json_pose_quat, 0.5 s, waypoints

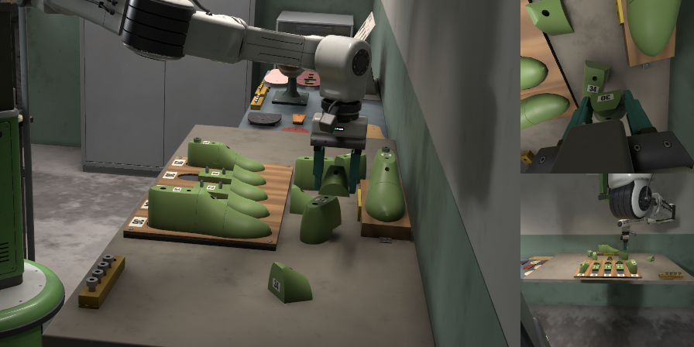R 768 343 107, 1 0 -100, 74 67 1, 51. Base. Camera 1746 -655 566, -73 61 -31, 63 78 5
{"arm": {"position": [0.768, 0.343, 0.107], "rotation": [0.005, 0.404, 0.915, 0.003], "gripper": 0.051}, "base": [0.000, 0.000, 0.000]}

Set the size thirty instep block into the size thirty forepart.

{"arm": {"position": [0.641, 0.345, 0.104], "rotation": [0.003, 0.122, 0.993, 0.002], "gripper": 0.040}}
